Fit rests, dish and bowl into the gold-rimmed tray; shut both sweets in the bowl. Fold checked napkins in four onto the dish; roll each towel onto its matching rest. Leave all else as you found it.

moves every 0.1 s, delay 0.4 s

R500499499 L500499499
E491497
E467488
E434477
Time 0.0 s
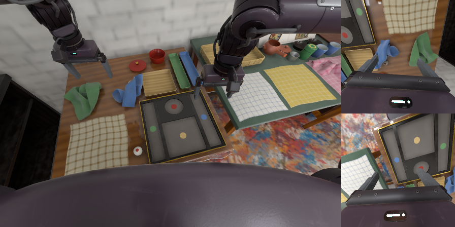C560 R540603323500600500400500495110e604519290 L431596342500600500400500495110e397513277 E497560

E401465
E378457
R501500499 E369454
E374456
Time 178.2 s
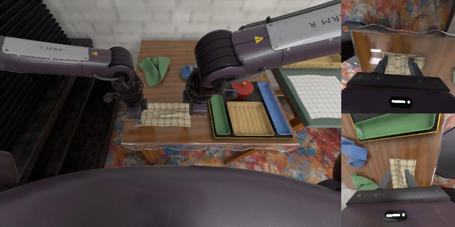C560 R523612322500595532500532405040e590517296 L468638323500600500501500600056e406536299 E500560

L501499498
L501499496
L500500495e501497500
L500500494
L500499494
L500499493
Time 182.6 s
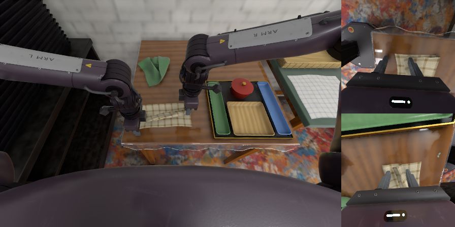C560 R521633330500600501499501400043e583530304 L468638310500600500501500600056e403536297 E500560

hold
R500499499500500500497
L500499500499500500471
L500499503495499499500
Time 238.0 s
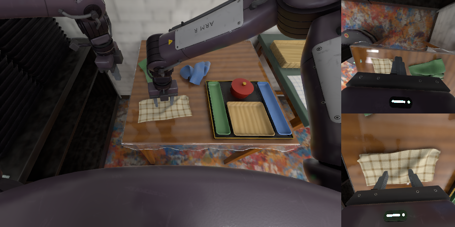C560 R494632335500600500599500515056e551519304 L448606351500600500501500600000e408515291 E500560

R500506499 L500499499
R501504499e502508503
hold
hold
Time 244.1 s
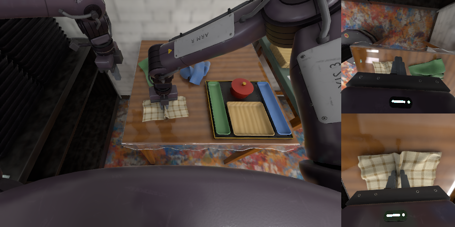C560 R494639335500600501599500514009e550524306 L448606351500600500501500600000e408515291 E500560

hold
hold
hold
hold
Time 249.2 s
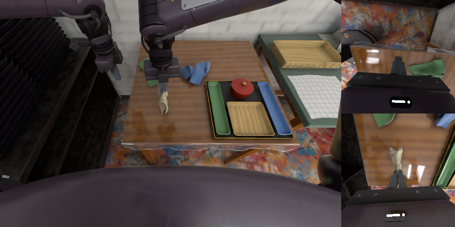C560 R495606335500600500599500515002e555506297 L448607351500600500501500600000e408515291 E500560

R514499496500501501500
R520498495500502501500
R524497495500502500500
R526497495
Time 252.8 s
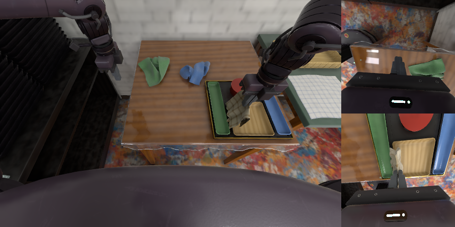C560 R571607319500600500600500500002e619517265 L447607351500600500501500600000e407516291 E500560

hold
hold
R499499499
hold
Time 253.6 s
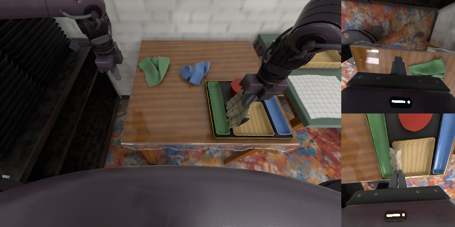C560 R571607319500600500600500499002e619517265 L447607351500600500501500600000e407516291 E500560

hold
hold
hold
hold
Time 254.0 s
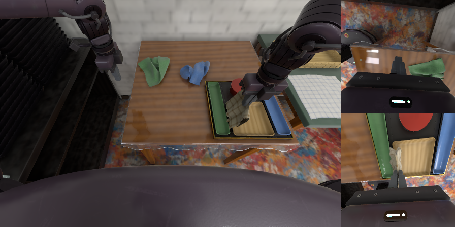C560 R571606319500600500600500499002e619517265 L447607351500600500501500600000e407516291 E500560

hold
hold
hold
hold
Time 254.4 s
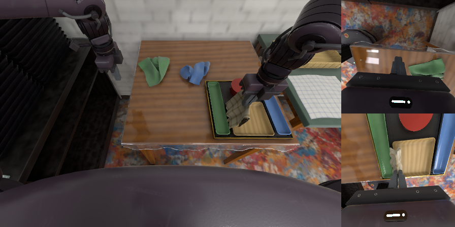C560 R571607319500600500600500499002e619517265 L447607351500600500501500600000e407516291 E500560

hold
hold
R500503499
R502506499e502507504
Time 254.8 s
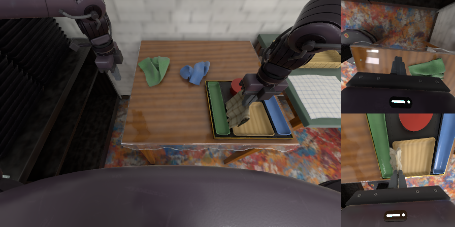C560 R571606319500600500600500499002e619517265 L447607351500600500501500600000e407516291 E500560

R504509499e505513503
R505511500500500501500
R506511499500500503500
R508510499501500505500e511517492
R509508499501500506500e514523489
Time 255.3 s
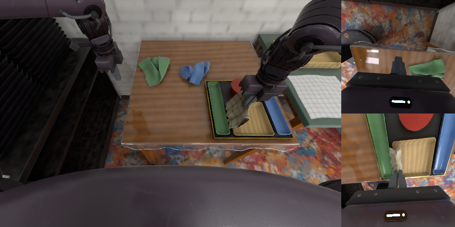C560 R571608319500600500600500499002e619518266 L447607351500600500501500600000e408516291 E500560

R510507499500500507500e512522489
R510507499500500507500e510521489
R510507499500500507500e509522489
R510507499500500507500e508521489
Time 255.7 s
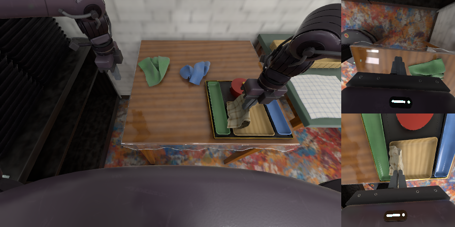C560 R574613319495600500600505499002e623524263 L447606351500600500501500600000e408515291 E500560

R509508498500500507500e507517488
R509508498500500507500e504513491
R509508499500500507500e504512491
R509508500501500506500e503511492
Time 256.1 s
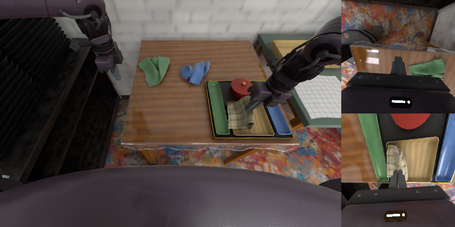C560 R578616319484599500599516499002e628535257 L447606351500600500501500600000e407515291 E500560

R508508499501500506500e502510493
R508507499500500507500e503509494
R509508499500500507500
R509508499500500506500
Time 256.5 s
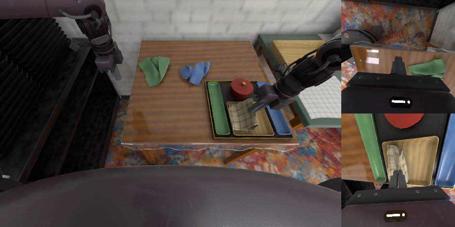C560 R583620319474596500596526499002e631542252 L447606351500600500501500600000e407516291 E500560

R509508499500500506500
R508508499500500507500
R508507499501500507500
R509507499501500506500
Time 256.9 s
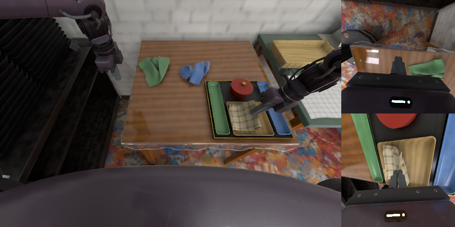C560 R587624319464593500593536500002e632547248 L447607351500600500501500600000e407516291 E500560

R509508499500500506500
R509508499500500505500
R509508499500500505500
R509507499500500505500
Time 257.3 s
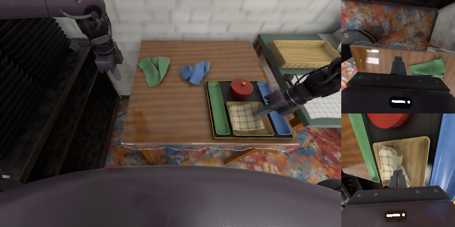C560 R591628319454589501589546500002e632549246 L447607351500600500501500600000e407516291 E500560

R509507499500500504500e499502506
R507505499500500503500e499502506
R504503499500500502500e499501505
R502501499
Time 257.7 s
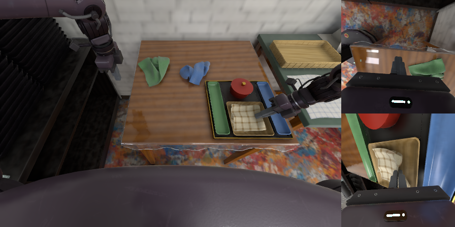C560 R595632319447585501585553500002e632549247 L447607351500600500501500600000e407516291 E500560

hold
hold
hold
R499498499500500500512
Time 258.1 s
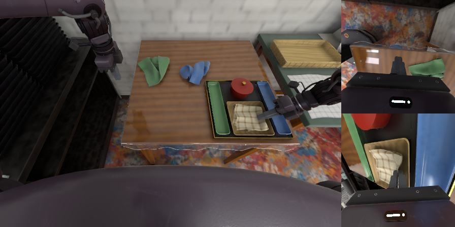C560 R599634319443582500582557500002e632549248 L447606351500600500501500600000e407515291 E500560

hold
R499497500
hold
hold
hold
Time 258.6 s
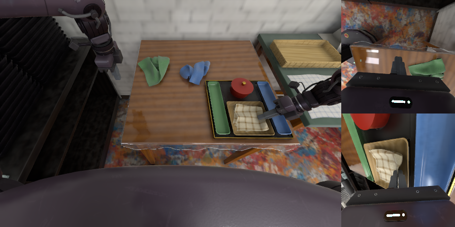C560 R599634319443582500582557500002e632549248 L447606351500600500501500600000e407515291 E500560

hold
R502494499
R505489499
R509485499
R510482498500500499500
R508480499500500496500
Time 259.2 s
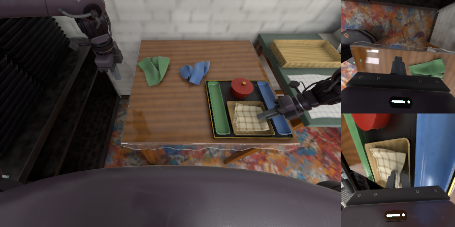C560 R599634319443582500582557500014e632549248 L447606351500600500501500600000e407515291 E500560

R504479500500500492500
R498480500500500488500
R494481501500500485500
R494484501499500487500
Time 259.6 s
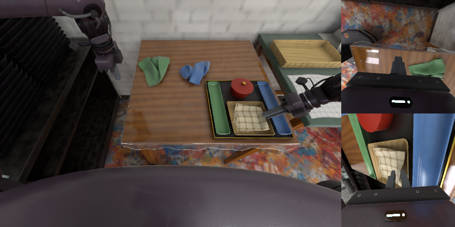C560 R602628319443582501582557500014e632549247 L447606351500600500501500600000e407515291 E500560

R495488501499500490500e498487507
R496490500500500491500e498483507 Le502498502
R496489500500500491500e498481505
R495486500500500488500e496478509
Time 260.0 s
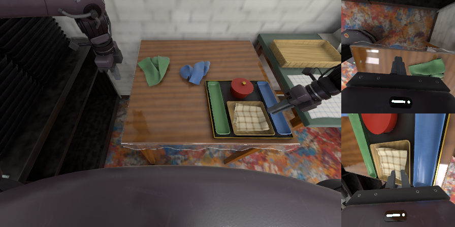C560 R603620320458591501591542500014e632548245 L447606351500600500501500600000e407515291 E500560

R494482501500500485500e494471512
R495485501500500487500
R496489500500500491500
R497494499500500495500
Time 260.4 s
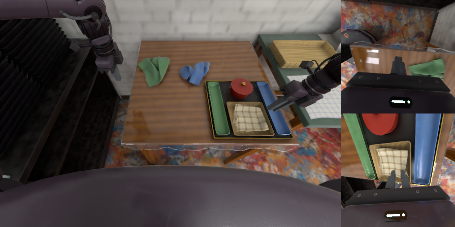C560 R601616320471596500596529499014e632543247 L447607351500600500501500600000e407515291 E500560

hold
hold
hold
hold
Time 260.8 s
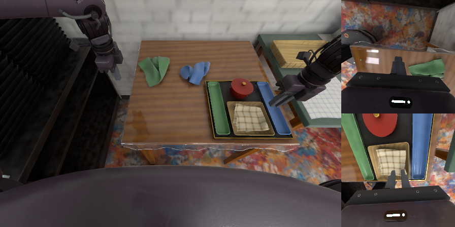C560 R600610321490599500599510499014e630534251 L447607351500600500501500600000e408515291 E500560

B500498500
B500494500
B500488500
B500484500
B500479500
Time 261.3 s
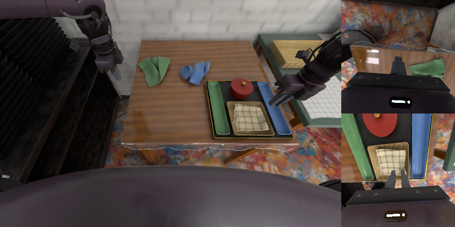C560 R599609321491600500600509499014e629534252 L447607351500600500501500600000e407515291 E500560

R501500499 B501475499
B501471499
B500467500
B500463500
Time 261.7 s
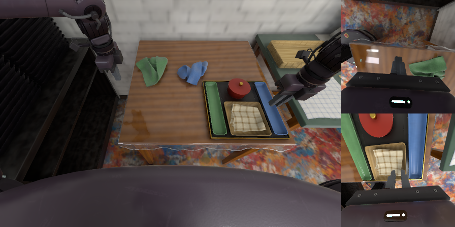C560 R599609321491600500600509499014e630534251 L448607351500600500501500600000e408515291 E500560

B501459500
B501455499
B500452499
B500449499
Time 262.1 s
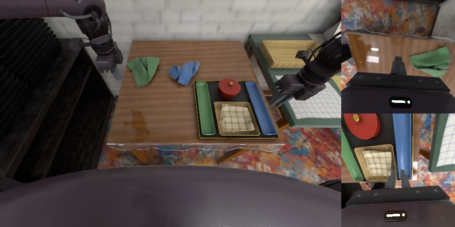C560 R599609321491600500600509499014e630534251 L448607351500600500501500600000e408515291 E500560

B501446500
B501443500
B501440499
B501438499
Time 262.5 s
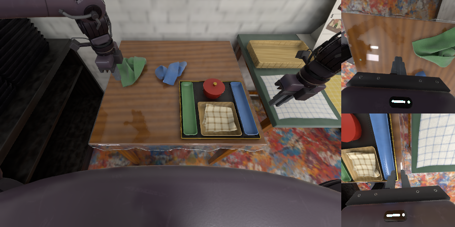C560 R599609321491600500600509499014e630534251 L447607351500600500501500600000e408515291 E500560

B501436499
B501435499
B501434499
B500433499
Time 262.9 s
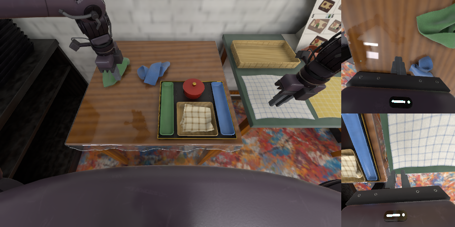C560 R599609321491600500600509499014e630534251 L447607351500600500501500600000e408515291 E500560

B500432499
B501431499
B501431499
B501431500
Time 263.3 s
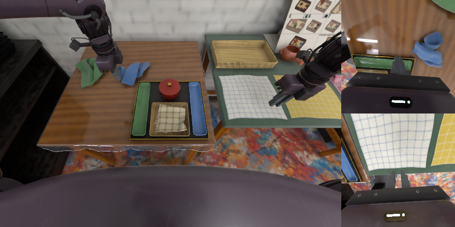C560 R599609321491600500600509499014e630534252 L447607351500600500501500600000e408515291 E500560

B501432500
B501433499
B501434499
B501435499
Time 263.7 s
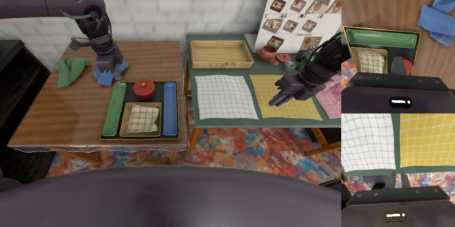C560 R599609321491600500600509499014e630534252 L447607351500600500501500600000e407515291 E500560

B501437499
B501440499
B501442500
B500444500
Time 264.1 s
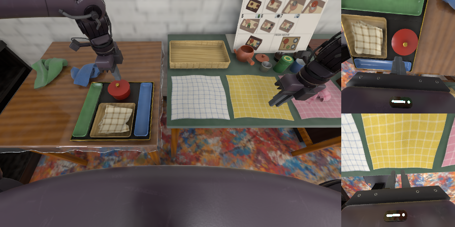C560 R599609321491600500600509499014e630534252 L447607351500600500501500600000e407515291 E500560

B500447499
B501451499
B501454499
B500456500
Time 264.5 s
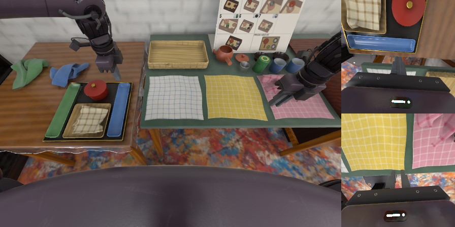C560 R599609321491600500600509499014e629534252 L447606351500600500501500600000e407515291 E500560

B500460500
B501465500
B501469499
B500473499
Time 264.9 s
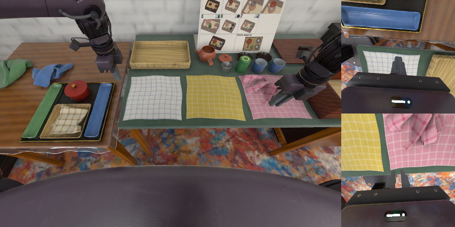C560 R599609321491600500600509499014e629534252 L447606351500600500501500600000e407515291 E500560

B500477500
B500482500
B500486500
B500491500
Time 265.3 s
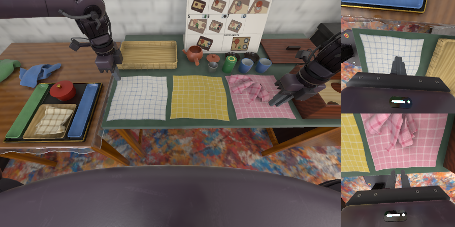C560 R599609321491600500600509499014e629534252 L447606351500600500501500600000e407515291 E500560

B500496500
hold
hold
hold
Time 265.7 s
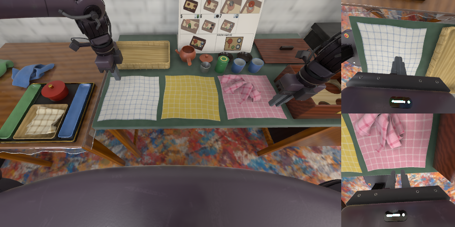C560 R599609321491600500600509499014e629534252 L447606351500600500501500600000e407515291 E500560

hold
hold
hold
hold
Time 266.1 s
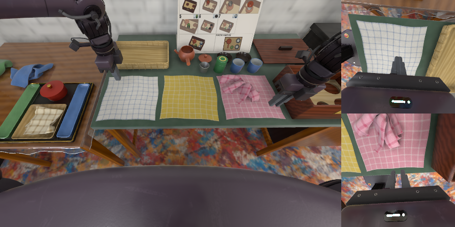C560 R599609321491600500600509499014e630534252 L447607351500600500501500600000e407515291 E500560

R496500502500504499526
R493502505499508499500
R489503509499511499500e494492516
R487504512499514498500e493493519
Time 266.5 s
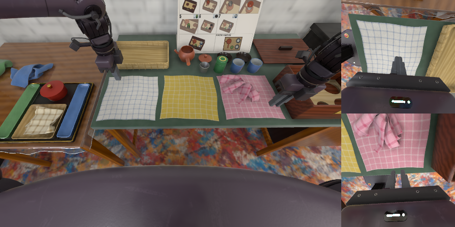C560 R599609321491600500600509499014e629534252 L447607351500600500501500600000e407515291 E500560

R487505512499515498500e491491521
R486504512500515498500
R486504512500515498500
R486504512499515498500
